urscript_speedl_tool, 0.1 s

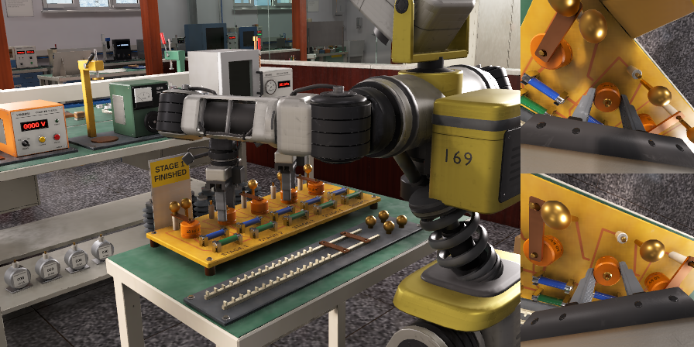R 61 430 1361, 0 100 0, 26 0 97, 43. L -95 429 1220, 0 100 0, 31 0 95, 43. Base. Camera 483, -1 27 96, 100 3 0

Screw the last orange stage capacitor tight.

speedl(in_tool([0.000, 0.000, 0.000, 0.00, 0.00, 2.18]), a=5) # right
rq_move(166) # right
speedl(in_tool([0.000, 0.000, 0.000, 0.00, 0.00, 2.21]), a=5) # left
rq_move(166) # left
set_base([0.000, 0.000, 0.00])
